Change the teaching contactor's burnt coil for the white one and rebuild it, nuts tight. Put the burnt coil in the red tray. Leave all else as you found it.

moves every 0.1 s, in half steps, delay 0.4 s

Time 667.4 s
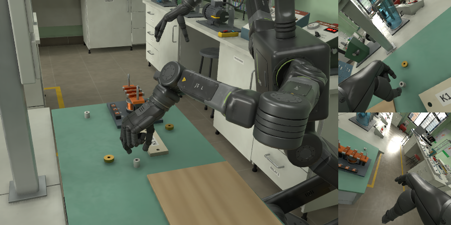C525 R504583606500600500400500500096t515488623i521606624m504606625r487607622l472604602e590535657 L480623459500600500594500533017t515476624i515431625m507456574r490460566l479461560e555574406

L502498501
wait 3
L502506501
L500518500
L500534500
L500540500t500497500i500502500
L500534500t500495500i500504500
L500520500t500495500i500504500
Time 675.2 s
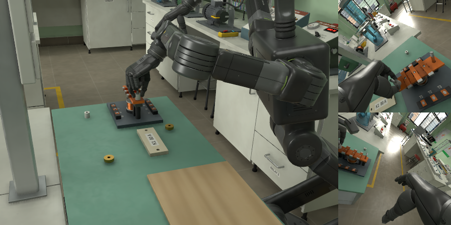C525 R504583606500600500400500500096t515488623i521606624m504606625r487607622l472604602e590535657 L475612528500600500594500533004t515466624i515440625m507455562r490458556l478459551e517559459

Lt500501500i500499500
Lt500501500i500498500
Lt500502500i500498500
L501496498t500502500i500497500
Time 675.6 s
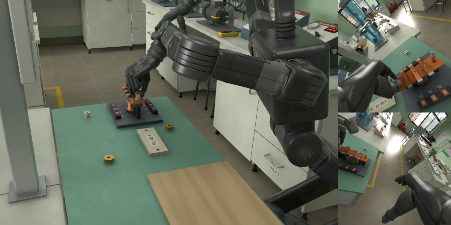C525 R504583606500600500400500500096t515488623i521606624m504606625r487607622l472604602e590535657 L475612528500600500594500533004t515466624i515440625m507455562r490458556l478459551e517559459

L503480500t500507500i500494500m500501504r500500503l500500502
L501462498t500506500r500501504l500501503
L486438501m499501508r501503505l501502506
L465426504m499501507r500501506
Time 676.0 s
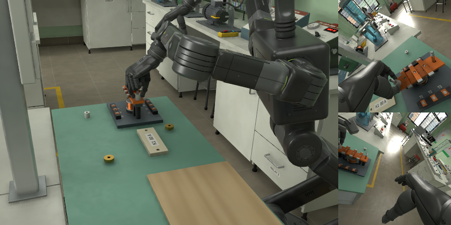C525 R504583606500600500400500500096t515488623i521606624m504606625r487607622l472604602e590535657 L475612528500600500594500533008t515469624i515437626m507455562r490458556l478459551e516559459

L434446509m500500507l500500503
L406482514m500501503r500499503l500500502e491500547
L395516514m500500502r500500502l500500502
L399536513
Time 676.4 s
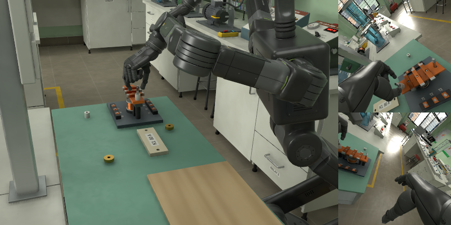C525 R504583606500600500400500500096t515488623i521606624m504606625r487607622l472604602e590535657 L473603529500600500594500533016t515475624i515431626m506456569r490460561l478460556e517557459

L409560511
L418574509
L428580509
L434576509
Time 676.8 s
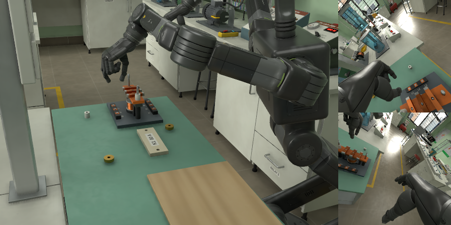C525 R504583606500600500400500500096t515488623i521606624m504606625r487607622l472604602e590535657 L451602532501600500594499533016t515475624i516431626m506457574r490460565l478461559e515558471

L448560508
L465540504
L484518500
hold
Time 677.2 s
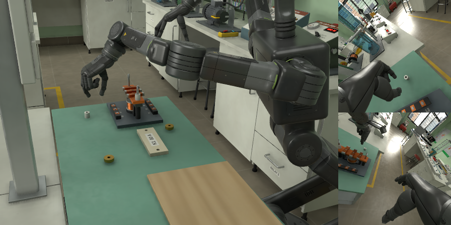C525 R504583606500600500400500500096t515488623i521606624m504606625r487607622l472604602e590535657 L436616534501600500594499533016t515475624i516431626m506457574r490460566l478461559e512567480

L501500498
hold
hold
hold
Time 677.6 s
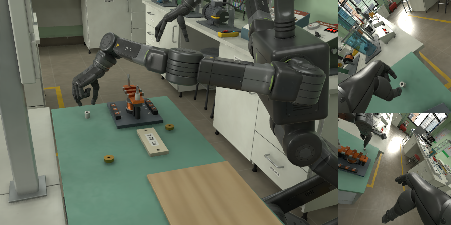C525 R504583606500600500400500500096t515488623i521606624m504606625r487607622l472604602e590535657 L430623535501600500594500533016t515475624i516431626m506457574r490460566l478461559e511574488

hold
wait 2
L503506497
L504518498
L504534498
